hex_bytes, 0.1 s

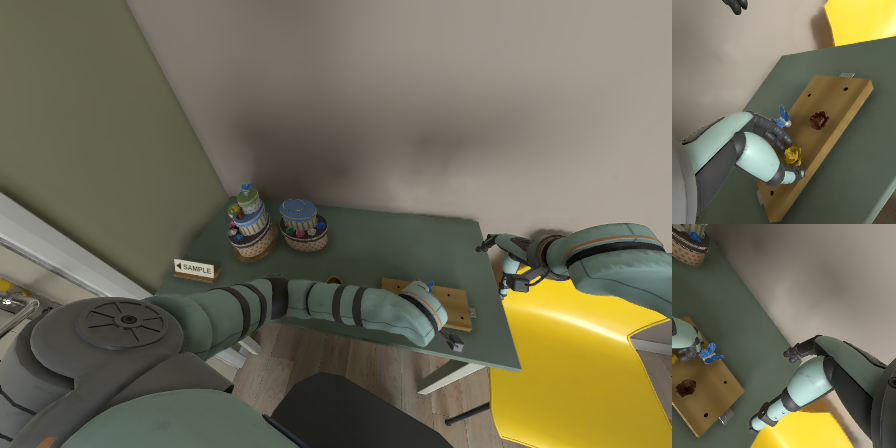R 292 407 239, 0 100 1, 2 -1 100, 81, tips 13 -11 103, 18 88 105, 3 89 106. L 159 544 220, 0 100 0, -40 0 -91, 32, tips 13 -17 105, 20 -62 105, 5 -61 105. Base. Head 27 42. Camera 581, -4 74 68, 100 5 0

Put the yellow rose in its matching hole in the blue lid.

8008008008008008000008008008008008008008008008008008008008008008009A4800800800800800800800800800800800800800800
